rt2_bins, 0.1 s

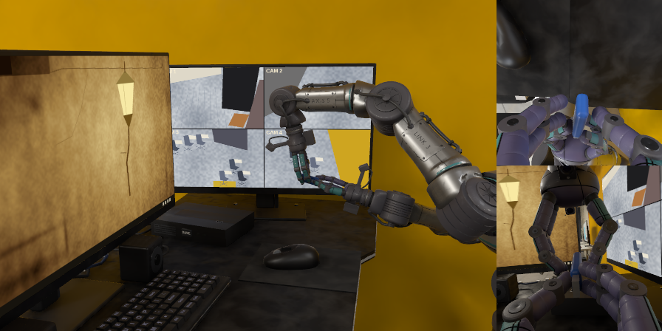R 351 247 147, 72 64 26, 67 -75 0, 3, tips 0 -9 96, 8 5 96, -8 5 97. L 369 267 156, -18 -18 -97, 69 -73 1, 18, tips 0 15 96, 8 -14 97, -8 -14 97. Camera -493 910 413, 85 -49 -21, -50 -87 -1

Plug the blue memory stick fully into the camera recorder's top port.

0 128 128 128 128 128 128 255 128 128 128 128 128 128 128 128 128 128 128 128 128 128 128 218 128 126 128 128 130 128 128 131 128
